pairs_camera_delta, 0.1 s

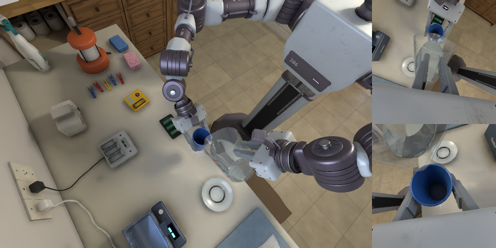R 60 71 668, 42 81 40, -77 55 -31, 62. L 146 68 512, -47 0 89, 65 -67 35, 22. Camera 760, 7 -41 -91

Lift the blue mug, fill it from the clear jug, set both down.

R: position x=+0 y=-1 z=+0 grip=-14 | L: position x=-6 y=-9 z=-6 rotation rx=-3.5 ry=+3.2 rz=-1.8 grip=-21
